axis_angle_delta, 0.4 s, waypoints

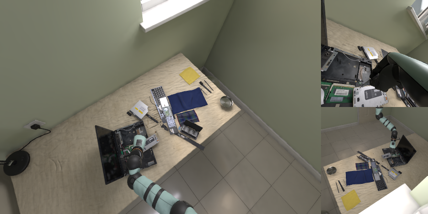R 424 17 881, 8 -4 -100, 78 -62 9, 0, tips 14 39 124, 21 53 126, 5 51 125, -12 43 55, -28 40 51. Base. Camera 246 -34 1777, 30 -22 -93, -59 -81 0

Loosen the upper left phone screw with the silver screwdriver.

position: -0.2 -0.1 -0.1; rotation: 0.06 -0.01 -1.00 41.2; thumb: 0.1 1.6 -0.6; index: -0.1 -1.2 -0.5; middle: 0.0 -0.5 -0.3; ring: 0.0 -0.1 0.1; little: 0.0 0.0 0.0
base: 0.0 0.0 0.0
